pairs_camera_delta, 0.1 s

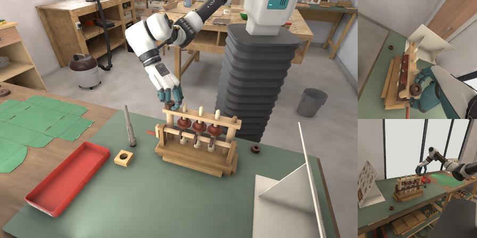R -32 -57 649, -1 76 65, 72 46 -52, 41, tips 15 18 124, 23 75 125, 7 75 125, -10 40 66, -21 39 59. Base. Camera 607, 1 -76 -65

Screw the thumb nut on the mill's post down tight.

position x=+1 y=+0 z=-1 rotation rx=-0.2 ry=-14.7 rz=-12.8 grip=-8 thumb thumb_x=+0 thumb_y=+3 thumb_z=+0 index index_x=+0 index_y=-4 index_z=+0 middle middle_x=+0 middle_y=-4 middle_z=+0 ring ring_x=+0 ring_y=+0 ring_z=-1 little little_x=+0 little_y=+0 little_z=+0 | base forward=+0 left=+0 turn_left=+0.0
